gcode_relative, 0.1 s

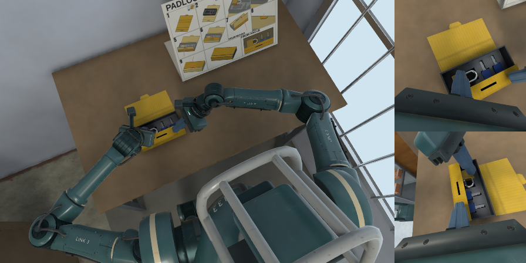R 417 113 50, -13 64 -75, 98 18 -1, 0. L 444 225 34, 44 -19 -88, -43 -90 -1, 0. Base. Camera 103 127 1030, 28 -8 -96, -24 -97 1

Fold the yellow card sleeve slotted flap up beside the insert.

T1 G91 G1 X0.0 Y0.0 Z0.0 A0.0 B0.0 C0.0 S0.9
